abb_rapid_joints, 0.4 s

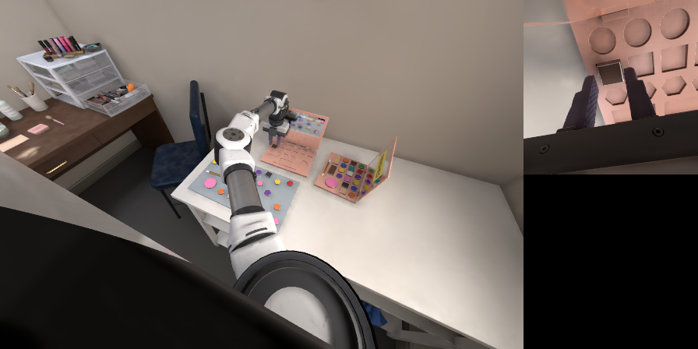R joints -48 90 101 51 -97 -82 -3, 867 257 38, 0 0 -100, -1 -100 0, 30. Torso joints 616. Base. Camera 239 32 621, 56 27 -78, 43 -90 0
MoveAbsJ [-47.6,90.0,100.7,51.3,-96.8,-81.7,-2.9], vmax, fine, tool0;
g_MoveTo 30.3;
Set_torso [615.6];
Set_base [0.0,0.0,0.0];

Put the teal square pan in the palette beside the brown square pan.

MoveAbsJ [-59.8,94.3,100.1,66.6,-97.9,-82.5,-19.1], vmax, fine, tool0;
g_MoveTo 36.3;
Set_torso [614.4];
Set_base [-0.2,0.2,0.0];
